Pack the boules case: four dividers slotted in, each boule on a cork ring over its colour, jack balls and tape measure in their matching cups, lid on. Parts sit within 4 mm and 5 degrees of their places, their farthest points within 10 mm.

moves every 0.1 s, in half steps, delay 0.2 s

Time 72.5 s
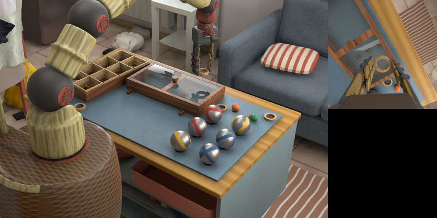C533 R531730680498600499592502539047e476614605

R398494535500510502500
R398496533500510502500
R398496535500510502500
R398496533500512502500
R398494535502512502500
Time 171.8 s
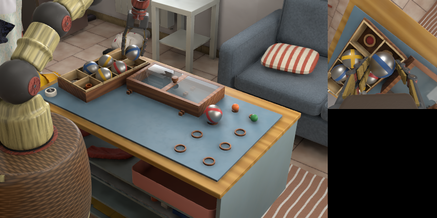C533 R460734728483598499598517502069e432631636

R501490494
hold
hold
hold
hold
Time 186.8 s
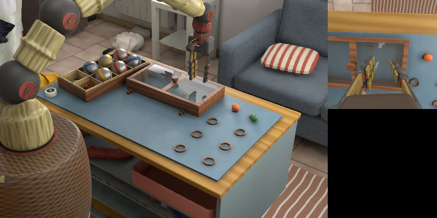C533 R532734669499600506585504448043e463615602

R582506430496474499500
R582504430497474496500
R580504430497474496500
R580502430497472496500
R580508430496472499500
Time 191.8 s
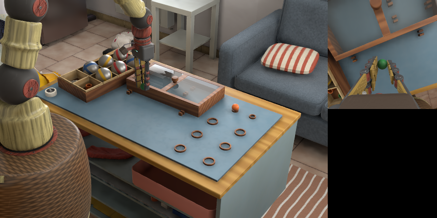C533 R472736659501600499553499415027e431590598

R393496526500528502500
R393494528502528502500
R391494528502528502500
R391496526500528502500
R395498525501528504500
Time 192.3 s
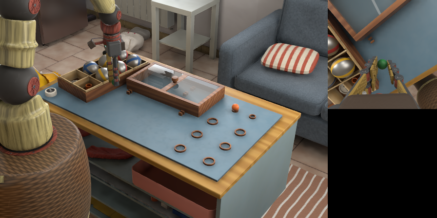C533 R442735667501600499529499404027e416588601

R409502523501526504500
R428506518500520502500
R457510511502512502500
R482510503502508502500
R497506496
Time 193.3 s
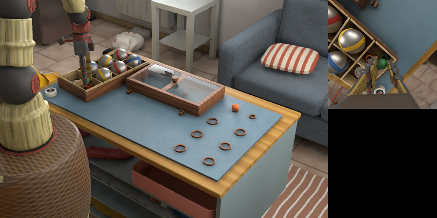C533 R414738674500600500502500400027e403589606

hold
R503496495
hold
hold
hold
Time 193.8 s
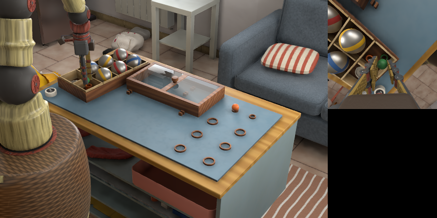C533 R415738674500600500502500400027e403589606

R502510500
R502524500
R502532498
R501530496
R501522494
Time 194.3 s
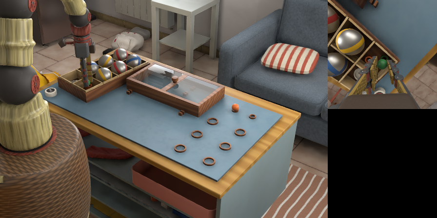C533 R415742674500600500502500400027e403591608

R499512496500500500510
R499504496500500500505
hold
hold
hold
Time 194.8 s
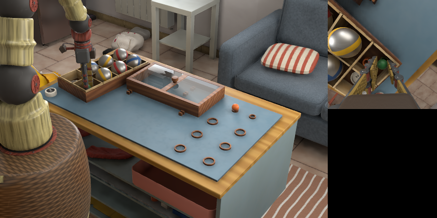C533 R415747674500600500502500400027e404594611

hold
hold
hold
R500476500
R504454501500498500500
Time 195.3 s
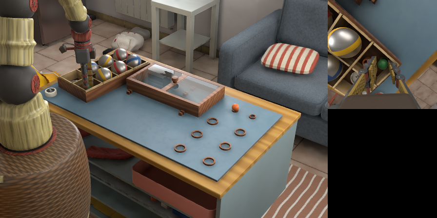C533 R415747674500600499502499400032e404594611

R524436496500490500500
R549434488500480500511
R578456483500472500500
R600486480500466500500
R612502478498462500500
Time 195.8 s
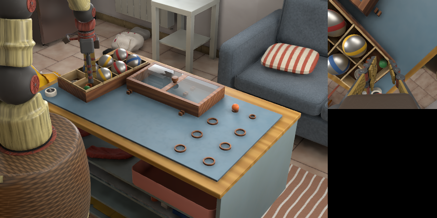C533 R422735673500600500513500401032e405588605

R612502480500462498500
R610500478500462498500
R610498476500462498500
R612498476500464498500
R612500478500464498500
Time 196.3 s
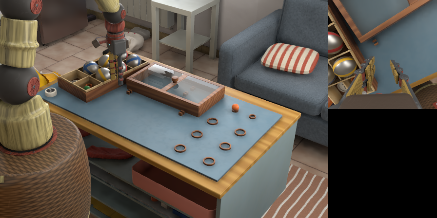C533 R451735668499600500545500411043e419589602

R610500478500462498500
R610500478500462498500
R610500478502462498500
R610500476502462498500
R610500476500464498500
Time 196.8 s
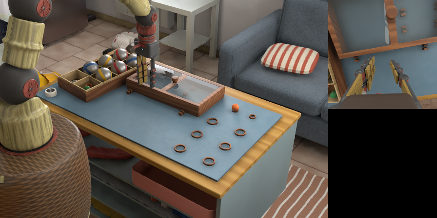C533 R480736663499600500573500432043e434594601

R612498478500464498500
R610500478500462498500
R610500478500462498500
R608500478500462498500
R608500478502464498500
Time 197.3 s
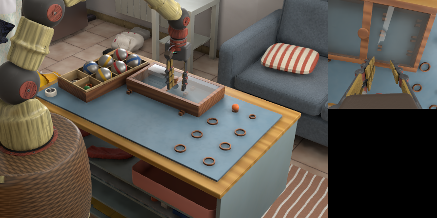C533 R507737657499600500591501458043e450601599

R608500478502464498500
R608500478500462498500
R608500478500462498500
R608502478500464498500
R604508479502464498500
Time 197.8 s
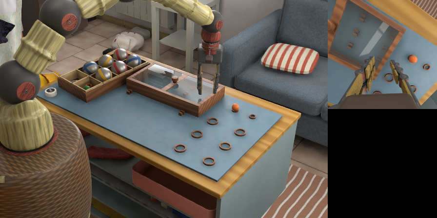C533 R540738651498600500600502495043e466614596

R596518480502464498500
R568530485500470498500
R537534492499480496500
R512520498501490496500
R498502500
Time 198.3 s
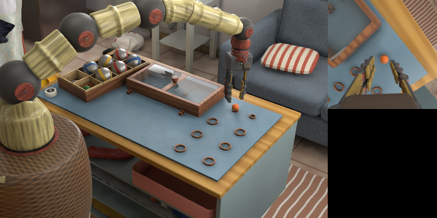C533 R565743646498600499597502525043e481634595

hold
hold
hold
hold
R494496501
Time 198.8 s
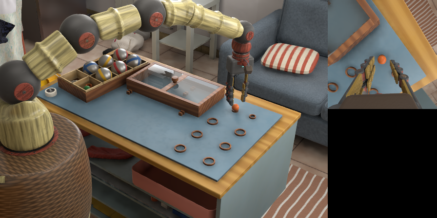C533 R565745646499600500596500528043e482637595

R492496503
hold
hold
hold
R495512497
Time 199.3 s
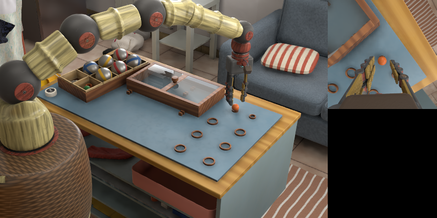C533 R565746647500600500596500528043e482637595

R495528497
R495534497
R498526500500498500480
R496514499
R496504499
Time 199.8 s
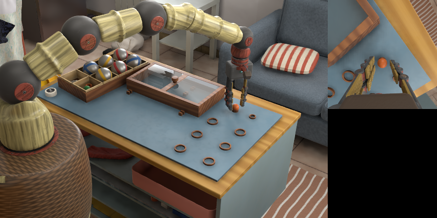C533 R565752647499600500596501528043e482640595

hold
hold
hold
hold
hold
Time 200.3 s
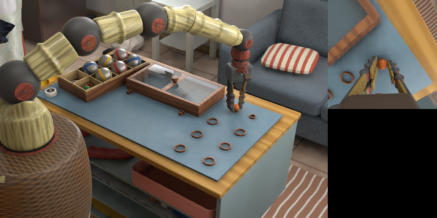C533 R565753647499600500596501529028e483642595

R498496498500500500493
R498496498500500500504
hold
hold
R496476499
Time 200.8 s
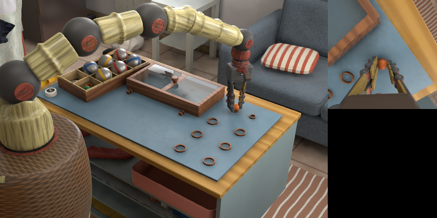C533 R565753647499600500596501529027e483643595

R490454500500496500500
R467432507500488500500
R437428512500480500500
R412438520500476500500
R396458523498474502500
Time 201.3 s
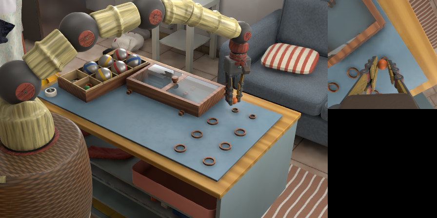C533 R561744648499600500594501534027e481635595

R393476526498474502500
R393484528500476502500
R391488526500476502500
R390488524500474500500
R390488524500474500500
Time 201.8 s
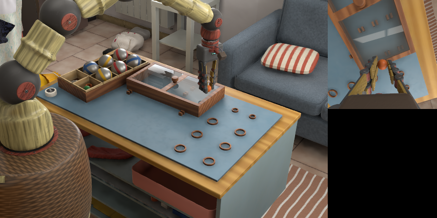C533 R534736655499600500584501555027e465614597

R388490524500476502500
R389490526500476502500
R391488526500476502500
R393490526500474502500
R393490526500474502500
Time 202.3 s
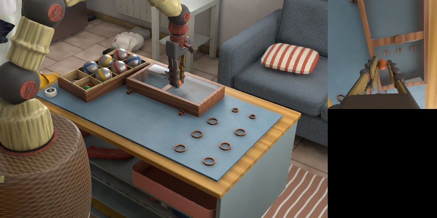C533 R505734662500600500568500573027e449601600

R390490524500476500500
R392488524500476500500
R392488524500476502500
R392490524500476502500
R394490523500474502500
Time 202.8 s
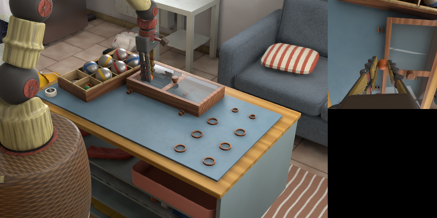C533 R476732669501600500550500587027e434594602

R394490523500474502500
R394490523500476502500
R392490524500476502500
R394490523500474502500
R394494523500474502500
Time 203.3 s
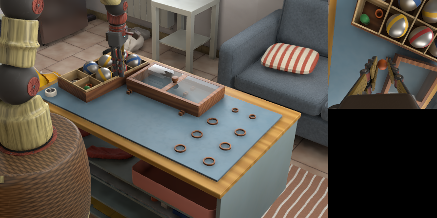C533 R447730676500600500529500596027e419589604

R394502523500476502500
R398512523500476502500
R418528518500478502500
R441538512500482502500
R470534505500488502500
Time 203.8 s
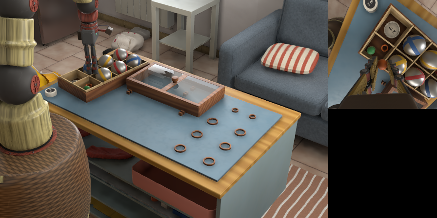C533 R420732683500600499505501600027e406589608

R492520501502494500500
R500508498
hold
hold
hold
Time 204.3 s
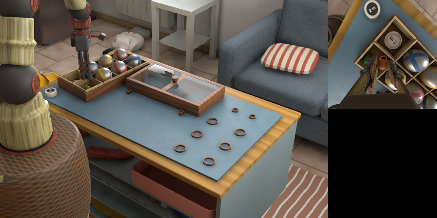C533 R414739685500600499498501600027e402593612

R502496498
hold
R503496495
R505494493
hold
hold
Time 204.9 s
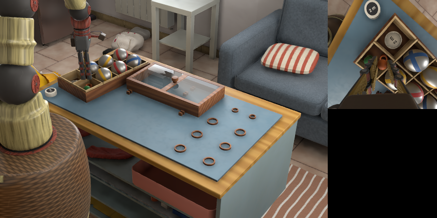C533 R414739685500600499498501600027e402593612

hold
hold
R501510496500498502500
R501524496
R502534498
R500530502
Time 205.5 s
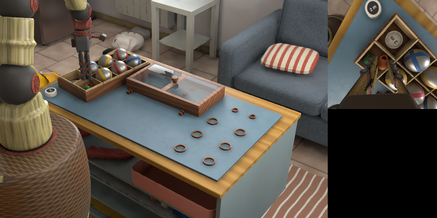C533 R414740684500600499497501600027e403594612

R500522500
R500512498500500500510
R499502496500500500505
R501498496
hold
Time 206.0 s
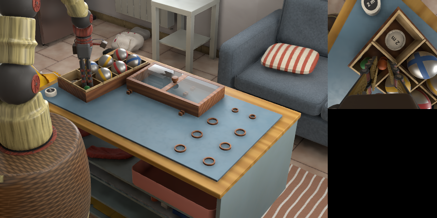C533 R414747685499600499497501600027e404598616

hold
hold
hold
hold
hold
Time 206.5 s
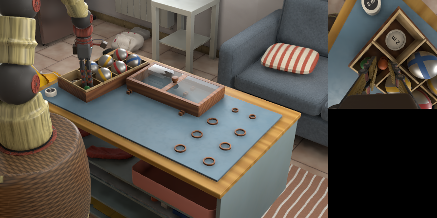C533 R414747685500600499497501600032e404599616

hold
R497496496
hold
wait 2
R499478494
R498456490500502500500
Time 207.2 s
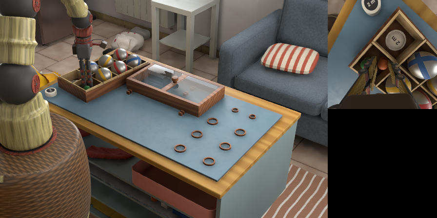C533 R414747684500600499497501600032e404598616

R499438492500508500500
R495438495500516500531
R485454496500526500500
R477474494500532500500
R470488493500536500500
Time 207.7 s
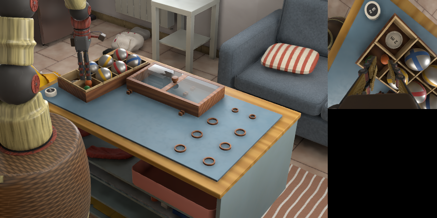C533 R413737683500600499503501600032e402592611

R466492493500538502500
R466496491500538502500
R468496491500536500500
R468498491498536500500
R468498493500536502500
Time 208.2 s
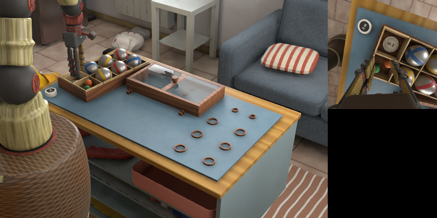C533 R406734683499600500536500593047e398589609

R466500493500538502500
R468498491500538500500
R468498491500536500500
R466498493500536500500
R466498493500536502500
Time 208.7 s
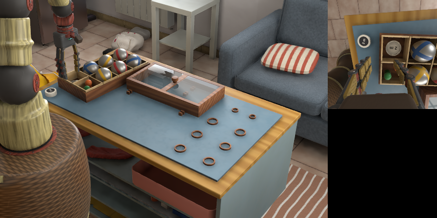C533 R397734681499600499566501575063e394589608

R468500493500536502500
R470502491500538502500
R468502491500538500500
R468504491500536500500
R468506493500536502500
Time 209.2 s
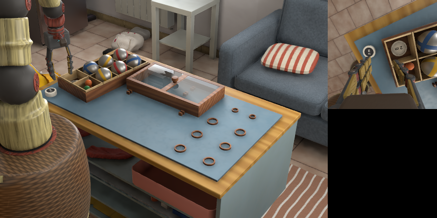C533 R388735680499600500587501549063e390589608

R470510493500536502500
R473512494500536500500
R475518494500536500500
R477520494500536502500
R485524492500536502500
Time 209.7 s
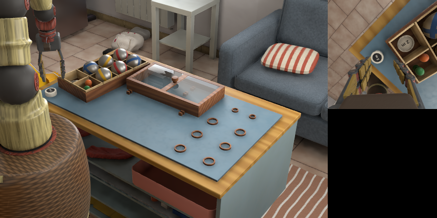C533 R380738679499600500599501516063e386590609

R489524496500536502500
R493522495500528500500
R497514496500520500500
R499506496
R502498498
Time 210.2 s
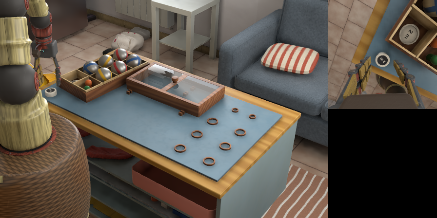C533 R376745678499600500599501484063e384594612

hold
hold
R500512498
R502528498500502502500
R502532498
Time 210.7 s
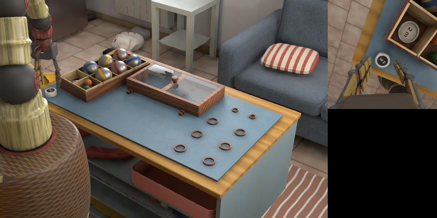C533 R376746678499600500598501480063e384594612

R502524500500500500478
R500514498
R499504496
hold
hold
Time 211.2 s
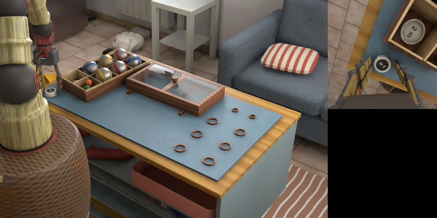C533 R376753678498600499598502480063e383599616

hold
hold
hold
R501498496500500500492
hold
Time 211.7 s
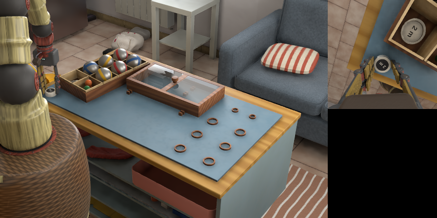C533 R376753678498600500598502480046e383599616

hold
R500476498
R500458498500498500500
R500452500500486500500
R502462498500472500500
R502468500500464500500
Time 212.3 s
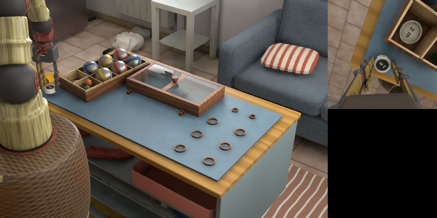C533 R376748678498600500598502482045e384596614

R505470503500462500500
R507470503500464500500
R509470505502464500500
R511472504502462498500
R515474506500462498500
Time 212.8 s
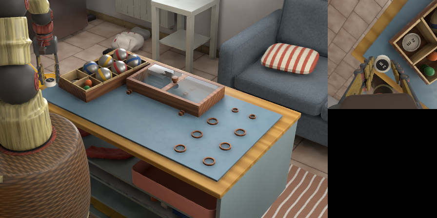C533 R377741679498600499599502514045e384592611

R518478509500464500500
R520480513500464500500
R520484513500462500500
R520488513500462500500
R522492513500464498500
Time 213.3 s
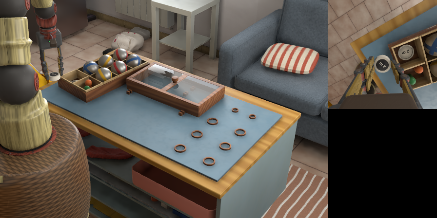C533 R381736682499600499588502548045e386590610

R524494512500464498500
R522494513502462500500
R522496513502462500500
R523496515500462500500
R523498515500464500500
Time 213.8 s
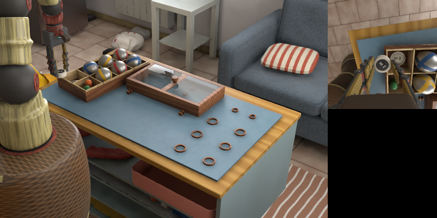C533 R387735686499600499566501575045e389591612

R523498515500464500500
R522498513500462500500
R522496513500462500500
R524498512500464500500
R522502513500464500500
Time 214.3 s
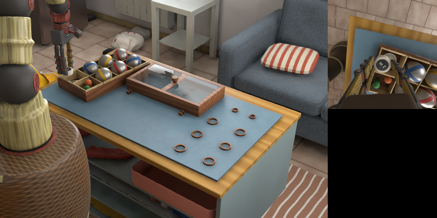C533 R393735691500600498536502593045e392594614

R520504513502464500500
R518506509502468500500
R513508504500474500500
R506504501500482500500
R502502500500490500500
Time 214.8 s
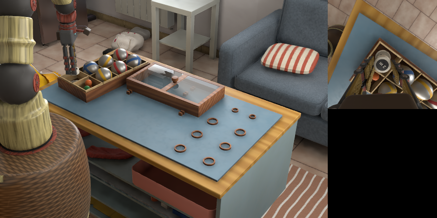C533 R398737694500600498505502600045e395596617

hold
hold
hold
R500510498502496500500
R500526500502492500500
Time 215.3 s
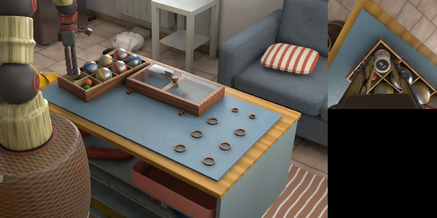C533 R399738695500600497498503600045e395598618

R500538500500494500500
R500540498
R501534494
R501524492
R501514494
